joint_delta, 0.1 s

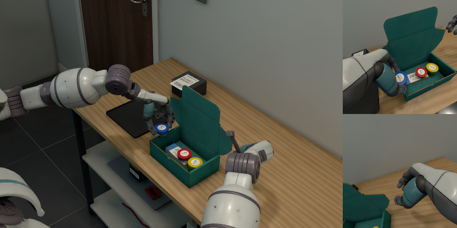R joints 80 52 -43 98 58 -46 74, 888 -235 173, 27 72 -64, 94 -35 0, 29, tips 21 33 153, 30 83 154, 6 83 155. L joints 85 41 -50 106 52 -71 53, 799 97 119, -3 -35 -94, -100 8 1, 31, tips 22 -23 153, 22 -92 155, 9 -56 79. Torso joints 373. Base. Camera -7 -922 1153, 51 61 -60, 77 -64 0

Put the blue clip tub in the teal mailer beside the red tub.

R500500500501499500501501t499499500i500500500m500500500 L513470484480506510485485t501491499i501509499m500500500 B500500500
